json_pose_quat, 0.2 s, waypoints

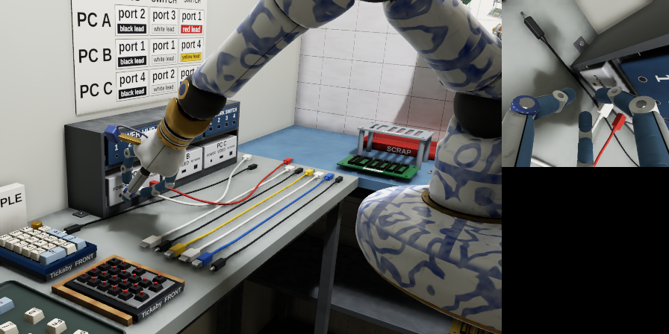R 599 231 63, 64 -5 -77, 27 -92 28, 28, tips 0 -22 147, 19 11 147, -19 11 147. Base. Camera -35 862 383, 50 -82 -29, -84 -54 6
{"arm": {"position": [0.599, 0.231, 0.063], "rotation": [0.089, 0.923, 0.180, 0.328], "gripper": 0.028, "thumb": [0.000, -0.022, 0.147], "index": [0.019, 0.011, 0.147], "middle": [-0.019, 0.011, 0.147]}, "base": [0.000, 0.000, 0.000]}

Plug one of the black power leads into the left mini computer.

{"arm": {"position": [0.606, 0.248, 0.064], "rotation": [0.099, 0.925, 0.175, 0.323]}}
